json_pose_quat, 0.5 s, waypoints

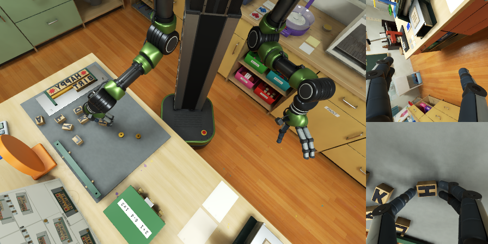R 313 -508 36, 0 0 -100, 18 98 0, 45, tips 0 -32 145, 12 31 147, -12 31 147. L 495 295 251, 77 14 -62, -61 -9 -78, 126, tips 0 75 145, 12 -74 147, -12 -74 147. Base. Camera 679 -203 869, -41 10 -91, 2 99 10
{"right": {"position": [0.313, -0.508, 0.036], "rotation": [0.000, 0.092, 0.996, -0.001], "gripper": 0.045, "thumb": [0.000, -0.032, 0.145], "index": [0.012, 0.031, 0.147], "middle": [-0.012, 0.031, 0.147]}, "left": {"position": [0.495, 0.295, 0.251], "rotation": [0.335, -0.686, 0.583, -0.278], "gripper": 0.126, "thumb": [0.000, 0.075, 0.145], "index": [0.012, -0.074, 0.147], "middle": [-0.012, -0.074, 0.147]}, "base": [0.000, 0.000, 0.000]}

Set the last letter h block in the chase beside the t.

{"right": {"position": [0.313, -0.508, 0.030], "rotation": [0.001, 0.092, 0.996, -0.002], "gripper": 0.039, "thumb": [0.000, -0.027, 0.145], "index": [0.012, 0.026, 0.147], "middle": [-0.012, 0.026, 0.147]}, "base": [0.000, 0.000, -0.001]}
